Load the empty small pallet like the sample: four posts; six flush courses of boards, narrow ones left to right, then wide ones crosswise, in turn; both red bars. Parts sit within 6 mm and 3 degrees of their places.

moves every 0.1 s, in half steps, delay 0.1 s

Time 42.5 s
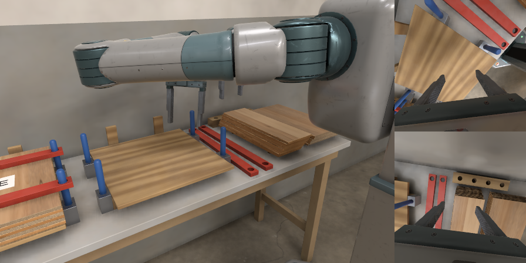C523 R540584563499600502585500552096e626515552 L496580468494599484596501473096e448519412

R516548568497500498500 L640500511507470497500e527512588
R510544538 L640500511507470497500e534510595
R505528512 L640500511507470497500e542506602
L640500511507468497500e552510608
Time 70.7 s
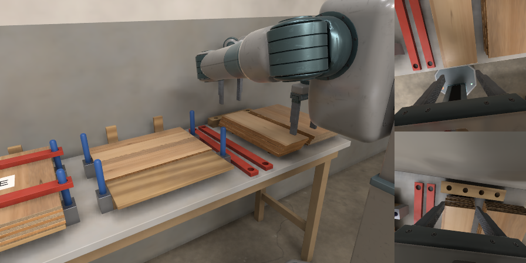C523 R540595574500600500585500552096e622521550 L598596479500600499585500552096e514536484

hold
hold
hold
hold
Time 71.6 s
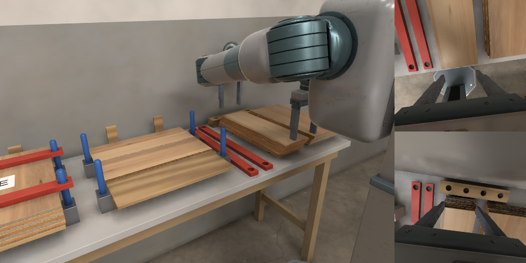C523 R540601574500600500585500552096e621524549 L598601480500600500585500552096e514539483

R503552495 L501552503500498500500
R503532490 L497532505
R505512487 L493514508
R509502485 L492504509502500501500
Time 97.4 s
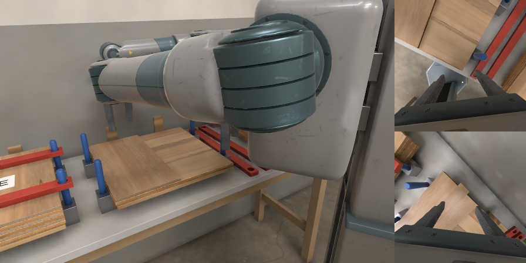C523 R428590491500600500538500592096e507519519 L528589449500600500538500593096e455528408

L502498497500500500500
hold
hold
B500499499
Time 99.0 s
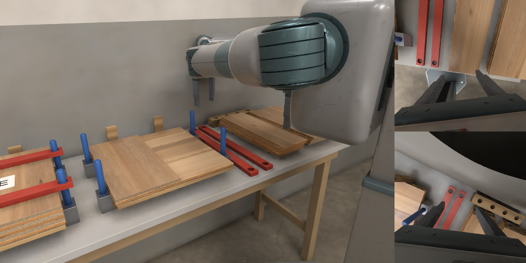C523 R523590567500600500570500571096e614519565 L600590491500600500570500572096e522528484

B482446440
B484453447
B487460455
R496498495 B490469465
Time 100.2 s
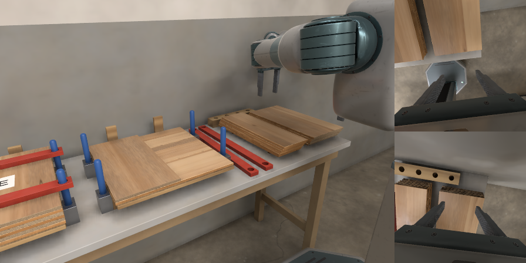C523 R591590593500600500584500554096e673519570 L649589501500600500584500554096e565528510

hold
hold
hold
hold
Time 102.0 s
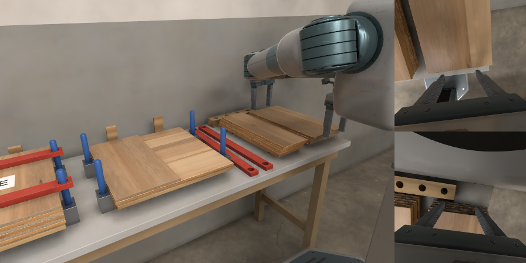C523 R585612603500600500585500552096e662531567 L642612511500600499585501553096e558540506

R507500484 L491500511
R511498478 L488498516
R513496475 L486498520
R513498475 L486498520
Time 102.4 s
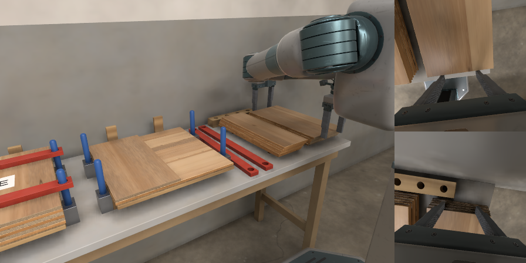C523 R586613601499600502585500552096e665531568 L641613513500600499585500553096e557540506

hold
hold
hold
R512488477 L482482522
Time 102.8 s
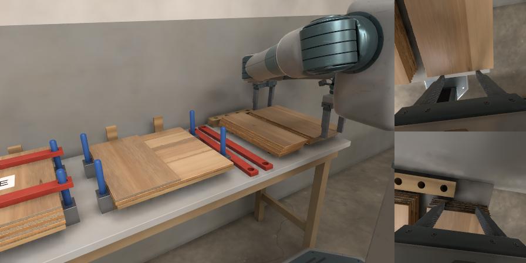C523 R587612601498600504585500552096e667531568 L641613512502600496585500553096e556540506

R512468477 L482464522
R509434477491500495500 L482430522
R510410476 L480404518
R510396476491504495500 L463390508510504503500
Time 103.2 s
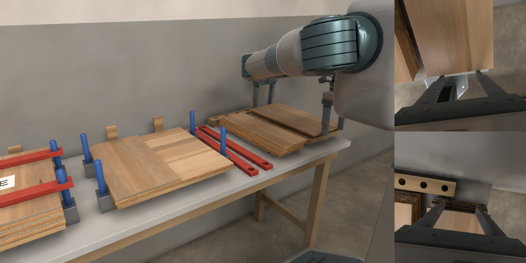C523 R587605601498600504585500552096e667526569 L641606512502600496585500552096e556535507

R513400475491510495500 L440394495510510503500
R511420474491520495500 L409416481510518503500
R510444471491526495500 L386438469509526505500
R511462467490532497500 L372454465509530505500
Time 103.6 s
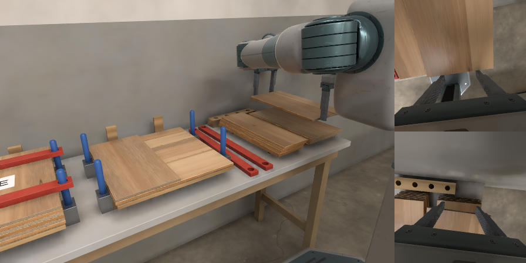C523 R587589601498600504590500544096e668518570 L633590507502600496590500544096e545526506

R513468463490534497500 L369460466510532503500
R513470459490534497500 L372464473510532503500
R510472455489532498500 L381466478510530503500
R508478456489526498500 L405472488510524503500
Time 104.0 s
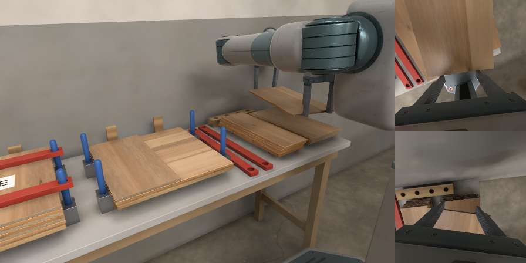C523 R588583600499600505597500523096e670515570 L612584498501600496597500523096e525522499

R506484459489520498500 L431478499511518502500
L460486509509510501500
R501496468489504498500
hold
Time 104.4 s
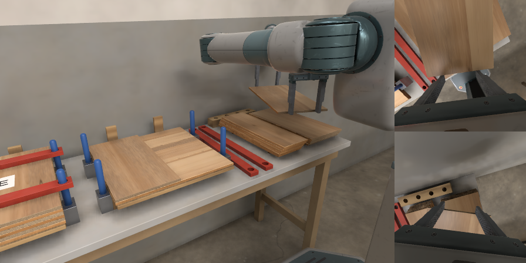C523 R590581598500600505599500511096e672515570 L601582494501600496599500511096e516520494

L498492522511498502500
R497498470 L498492522
hold
B501506505
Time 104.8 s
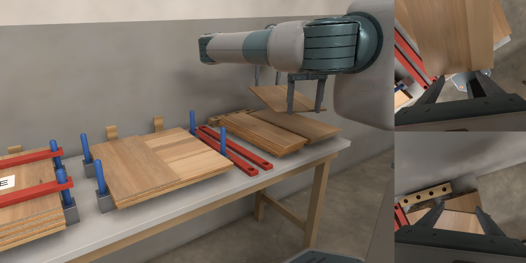C523 R590581598500600504599500511096e672515570 L601582494501600496599500511096e516520494

B501517515
B502530526
B503542536
B504551545
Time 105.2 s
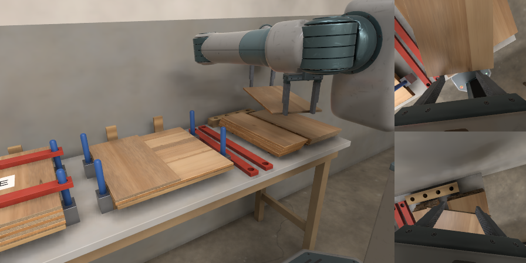C523 R573581591499600504599501516096e650515567 L590582489500600495599501516096e501520480

B503558551
B503563555
B503565557
B503564558
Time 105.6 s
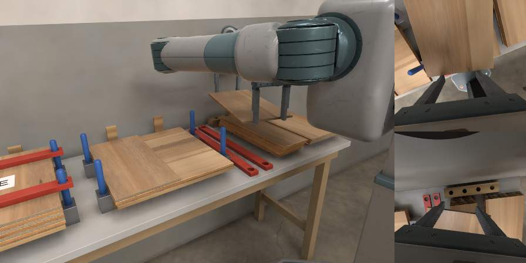C523 R524581567499600504595500531096e603515556 L556582468501600496595500531096e470520446

B502562556
B503557551
B503550544
B503540536
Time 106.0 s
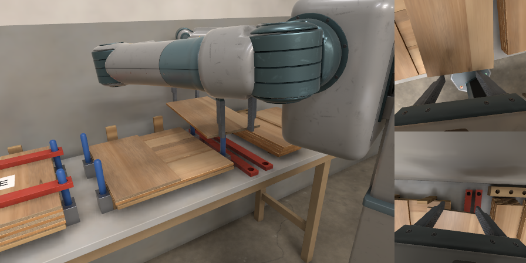C523 R478581535498600504589500546096e561515537 L526582442502600496589500546096e446520409

B502529526
B501516515
hold
hold
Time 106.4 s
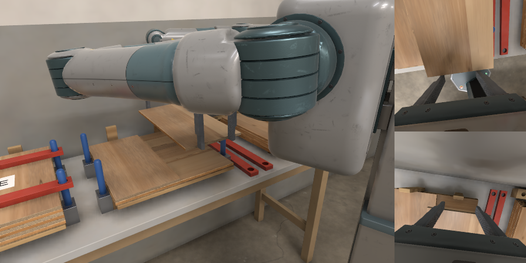C523 R461581519498600504585499552096e547515530 L515582430503600497585499552096e439520395

hold
hold
hold
hold
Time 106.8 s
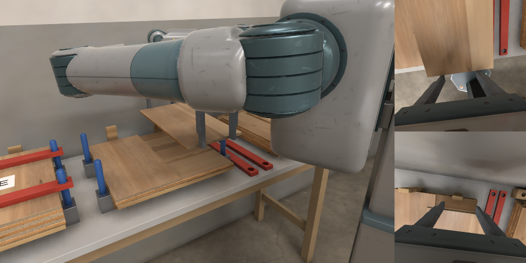C523 R462581521498600503586500552096e548515530 L516582431502600496586500552096e439520395

hold
hold
hold
hold
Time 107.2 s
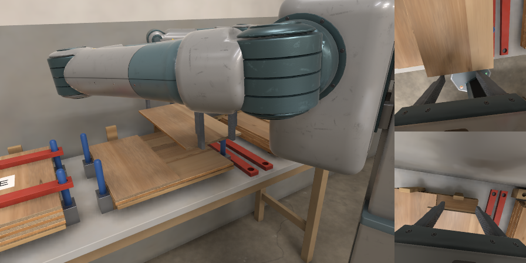C523 R462581520498600504586500552096e548515530 L516582431502600496586500552096e439520395

hold
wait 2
R502502478 L478496524
R491508483 L470502531
R487530487 L467524532
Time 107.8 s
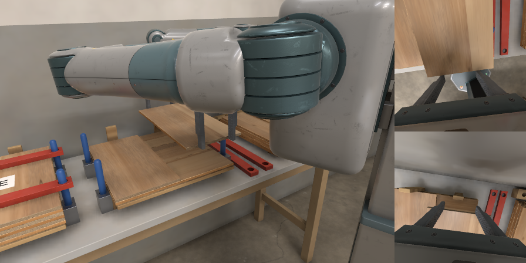C523 R461581521498600504586500552096e547515529 L515582431502600496586500552096e439520394

R488554486 L469548528
R494578483 L478570522
R501590482 L485582517
R507588484 L494582515
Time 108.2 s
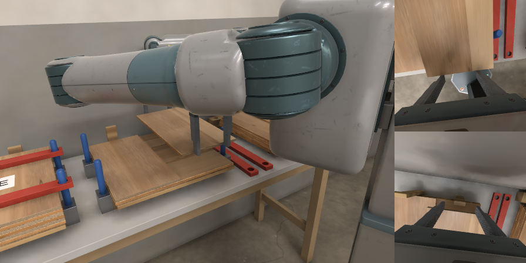C523 R458591522498600503585500552096e544521527 L512591433502600496585500552096e438529392

R513580487 L498576515
R511562486 L499558513
R508546486 L495542513
R501528487 L488526512
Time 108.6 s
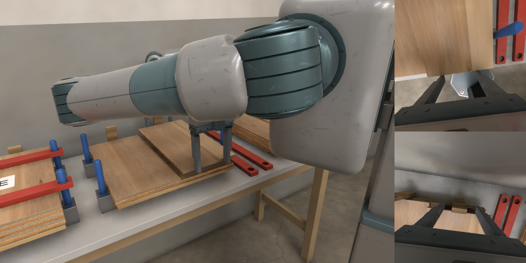C523 R459604523499600502585500552096e544527526 L513605434502600497585500552096e440537391

R498518487 L485514514
R497510486 L485508514
R499506486 L487504513
hold
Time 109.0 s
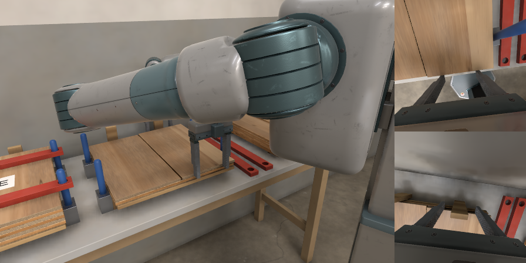C523 R458608523499600502586500552096e543529525 L511608434501600498585500552096e440539390

R505500484
hold
hold
R501498494 L500494500
R496494502 L505490491
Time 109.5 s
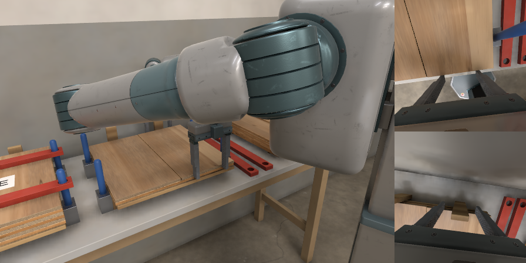C523 R457608523499600502585500552096e542529525 L511609434501600498585500552096e440539390

R494474506 L507472488e493478500
R493448508 L508450486
R495418504 L505420491
R496400495500498500500 L509404496500498500500
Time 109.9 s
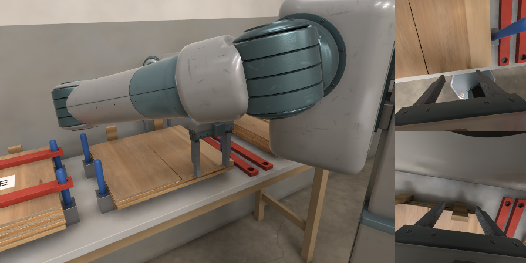C523 R456603525500600500585500552096e541525525 L512603433500600500585500552096e439534391

R484414479500486500500 L532416505500486500500
R471442459501472498500 L559444514498472499500
R459472443501462498500 L576472524498462499500
R456488437500460500500 L582488530500458500500
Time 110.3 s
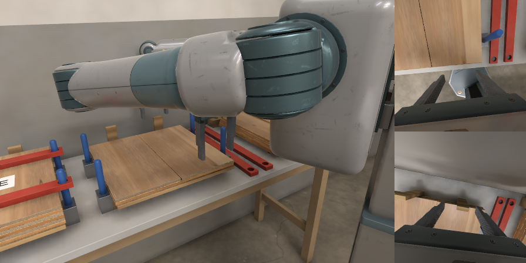C523 R453590521500600500580499561096e537519523 L518590434500600500579500561096e444528400

R462496435500460500500 L578496533500460500500
R468498437500464500500 L570500530500464500500
R477498449500472500500 L553500525500472500500
R483496462500480500500 L535498519501480498500
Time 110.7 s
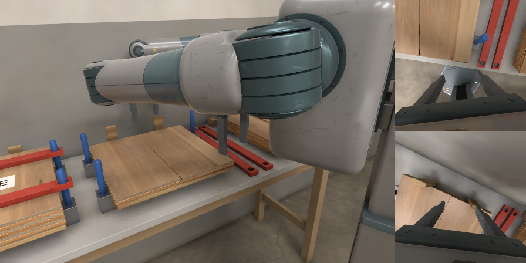C523 R446590510501600500563499577096e530519517 L531589440500600499563500578096e454529412

R492496479 L518498509
hold
L503498499502500501500
R502498497 L501498498
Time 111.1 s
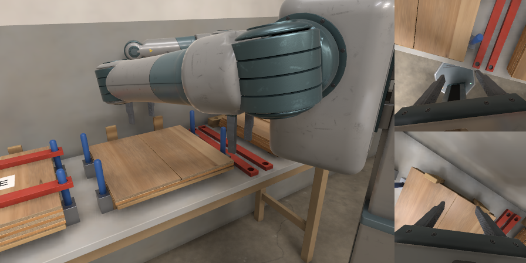C523 R444590507501600500558499581096e529519516 L534589442501600500558500582096e456530414

hold
hold
B499494492
B498484477
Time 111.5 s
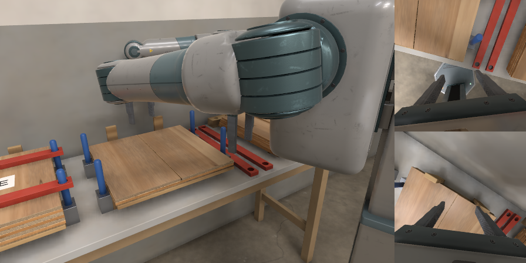C523 R445590507501600500558499581096e530519517 L535589443500600500558500582096e457530415

B496472460
R509498508 L510500506 B493463446
B491456437
B491452432
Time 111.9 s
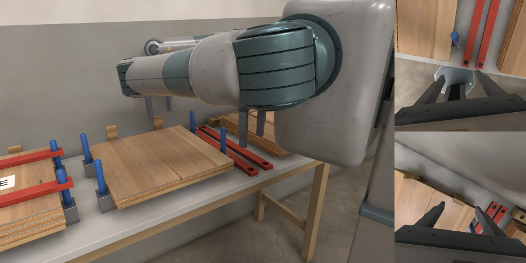C523 R472590532501600500568499573096e563519533 L553590457501600500568499573096e475530443

B491452430
B491455434
B492461442
B494468453
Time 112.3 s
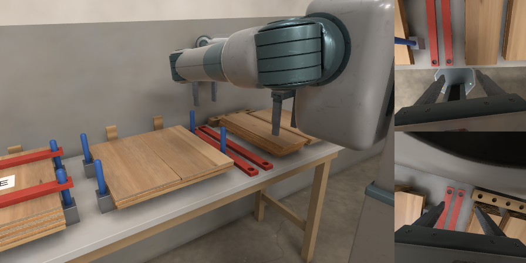C523 R521590564500600500582500558096e608519546 L585590474500600500581500558096e504530475

B496478467
B499490484
hold
hold
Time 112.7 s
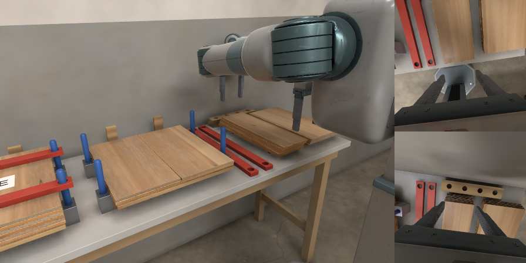C523 R542590573500600500586500551096e622519548 L599589479500600500586500552096e514530484

hold
hold
hold
hold
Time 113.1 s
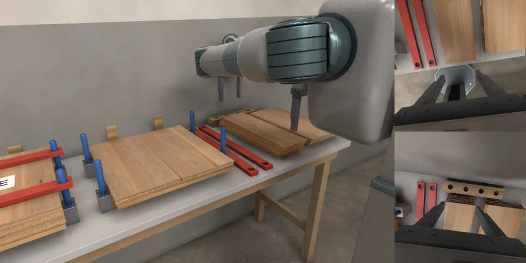C523 R541590573501600500586499551096e622519548 L598589478500600500586500552096e514530484

hold
hold
R499498497
hold
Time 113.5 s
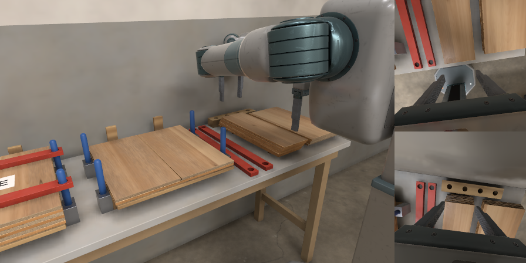C523 R541590573501600500586499551096e622519548 L598589478500600500586500552096e514530484

hold
hold
hold
R498512499 L500514500
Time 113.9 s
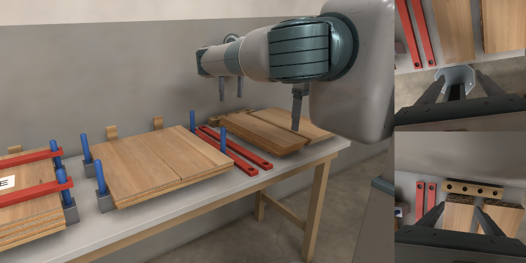C523 R541590573501600500586499551096e622519548 L598589478500600500586500552096e514530484

R499530502 L499532502
R497560505 L499560506
R498582508 L497580510
R497590505 L497588510
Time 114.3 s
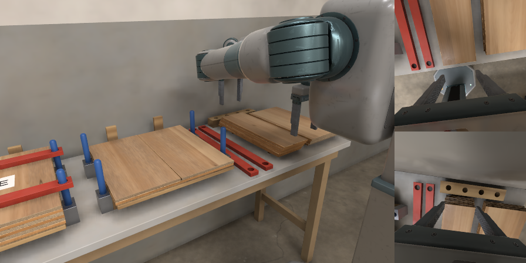C523 R540599574501600500586499551096e620524547 L598598480500600500586500552096e514536482

R499580502 L498582508
R502554497 L497558505
R505530491 L495534504
R506512490 L494512506
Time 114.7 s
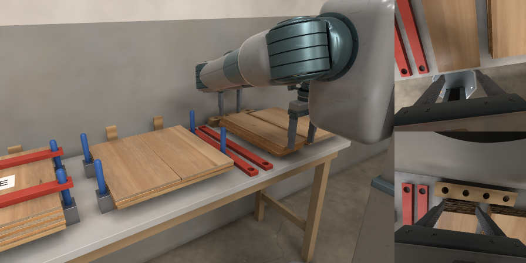C523 R541610575501600500586499551096e620530546 L597610481500600500586500552096e513543480

R506504485 L492502509
R511500478 L487498518
R515498474 L485498521
R514498476 L488498521
